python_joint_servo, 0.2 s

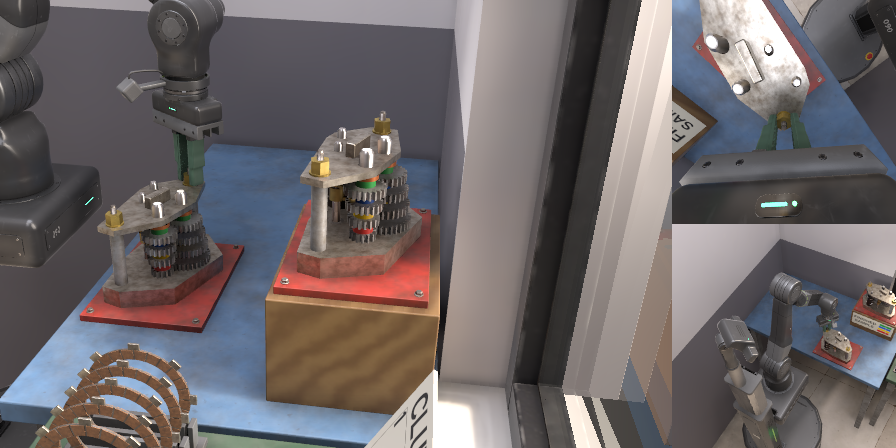R joints 6 24 108 0 48 121, 417 -102 142, 0 0 -100, -80 60 0, 18. Torso joints 472. Base. Camera 748 -1104 566, -10 90 -44, 99 12 3
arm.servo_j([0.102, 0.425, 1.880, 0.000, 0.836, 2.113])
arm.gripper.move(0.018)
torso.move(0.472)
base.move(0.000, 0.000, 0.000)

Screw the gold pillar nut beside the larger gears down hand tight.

arm.servo_j([0.103, 0.426, 1.880, 0.001, 0.836, 2.617])
arm.gripper.move(0.000)
base.move(0.000, 0.000, -0.001)
